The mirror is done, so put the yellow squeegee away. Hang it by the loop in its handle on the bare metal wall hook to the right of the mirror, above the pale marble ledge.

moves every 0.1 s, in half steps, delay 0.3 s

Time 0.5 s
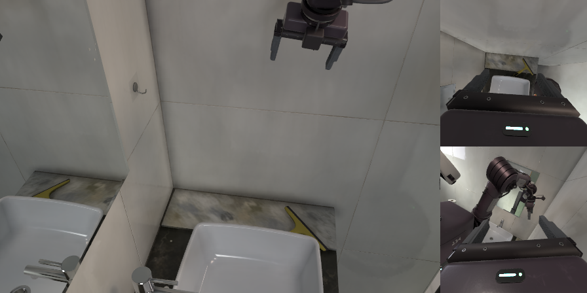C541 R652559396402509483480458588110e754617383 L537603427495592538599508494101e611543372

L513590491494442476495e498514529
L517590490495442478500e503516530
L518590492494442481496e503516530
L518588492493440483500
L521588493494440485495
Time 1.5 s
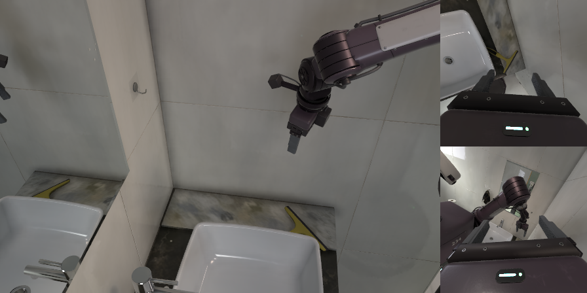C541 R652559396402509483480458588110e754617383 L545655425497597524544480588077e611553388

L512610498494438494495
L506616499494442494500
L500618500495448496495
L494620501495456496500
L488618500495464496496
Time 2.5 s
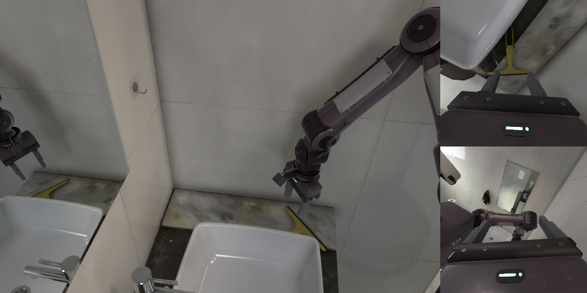C541 R652559396402509483480458588110e754617383 L545717426491599507455490589054e596587416

L500524496498498501496e513540507
L498512497e511522503
Le513518502
L501500497
hold
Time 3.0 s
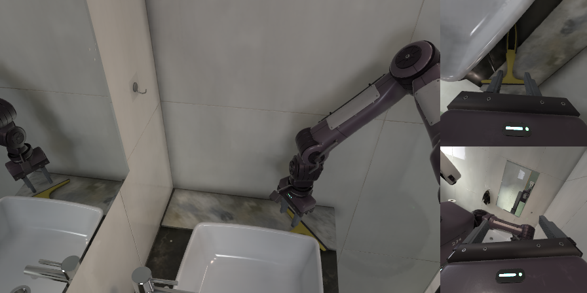C541 R652559396402509483480458588110e754617383 L544728426491599504452492587045e599602420

hold
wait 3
L500496496
hold
hold
L503502498500498500497
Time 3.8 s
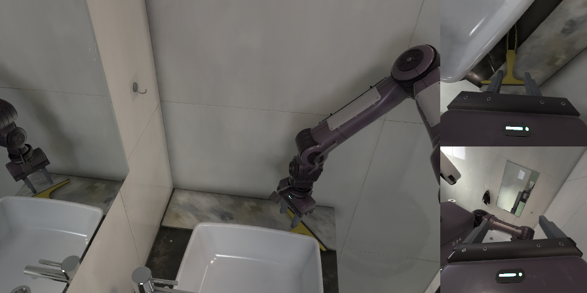C541 R652559396402509483480458588110e754617383 L544728426491599504452492587045e600603420

L513516502e519520501
L521532505501498502500e535544501
Re498500501 L522552506501498502500e537566500
L519564505501498502500e532576496
L513562502e521576493
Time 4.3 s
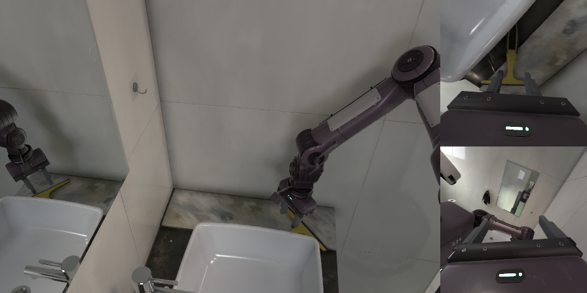C541 R652559396402509483480458588110e754617383 L545731426490599504451492587045e604608420

L507552501e517564490
L502538499e507548492
L499528498500500500489e505534493
L499518498e503526494
L502510499e506520494
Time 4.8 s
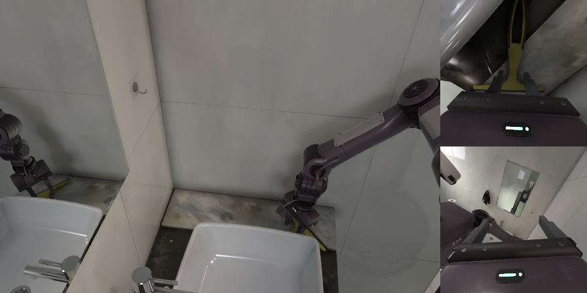C541 R652559396402509483480458588110e754617383 L549747428490599504450491586042e609626418

L502504499
L501502497500500500469
hold
hold
hold
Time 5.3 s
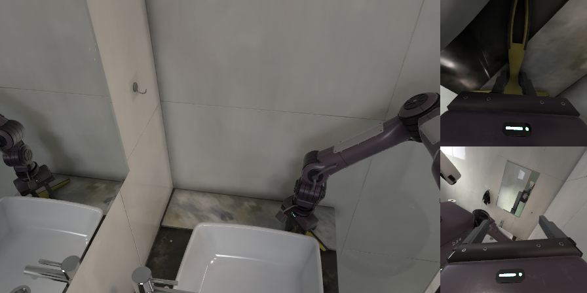C541 R652559396402509483480458588110e754617383 L549750427490599504450492586025e610630417

hold
hold
L498488501500504500500e514502497
L499470503500510500500e524504494
L502452503498518501500e528490496
L505436504497522502500
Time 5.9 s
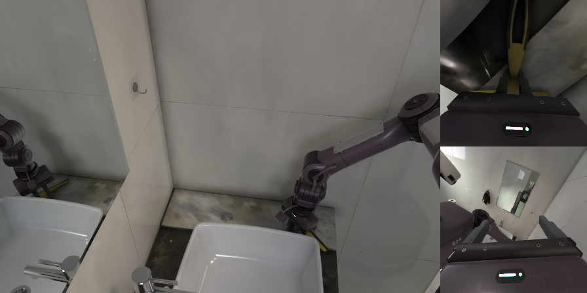C541 R652559396402509483480458588110e754617383 L549750428490599504450491586020e611630417

L501420502496524505500
L495408498493524508500e531452499
L487396493492520511500e530444497
L480386488493514513500
L468386488497510515500
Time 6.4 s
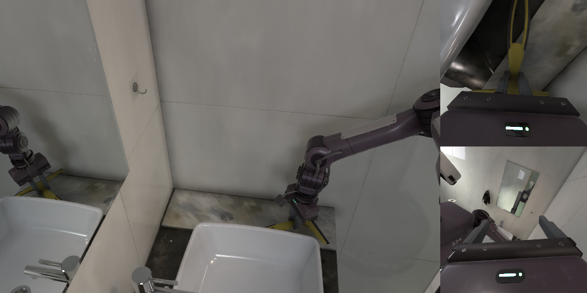C541 R652559396402509483480458588110e754617383 L549731429487599503470493595020e620622416

L456390490501506518500
L439396493501504518500
L423404497502502520500
L411414501501502527500
L403420506501504536500
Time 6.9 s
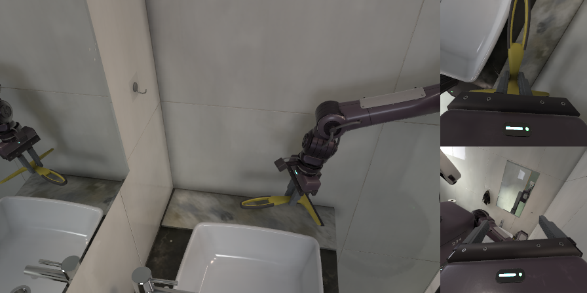C541 R652559396402509483480458588110e754617383 L540703427473596503480492598020e626609414

L396424510499506548500
L392428512498508558500
L390434515496510564500
L388440516494512567500
L387442519495512565500
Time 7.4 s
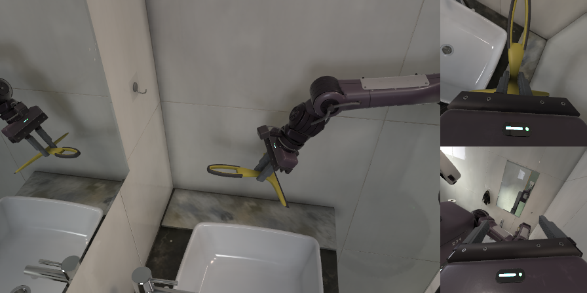C541 R652559396402509483480458588110e754617383 L514680429443582504488486598020e626613414

L386442522496514559500
L388440521497516557500
L394438520497516557500
L408438519499516551500
L425442517499514544500
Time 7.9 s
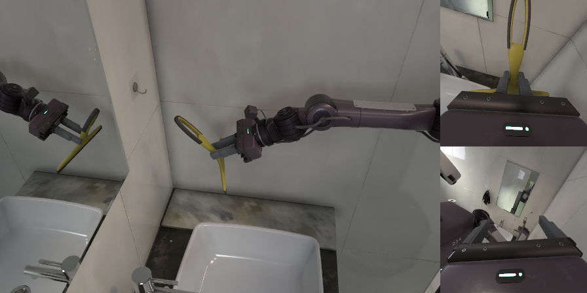C541 R652559396402509483480458588110e754617383 L482664435408537510507489599020e619635413

L442452511501512534500
L456462508500510525500
L471474505498508517500
L484484500500506512500
L495490498
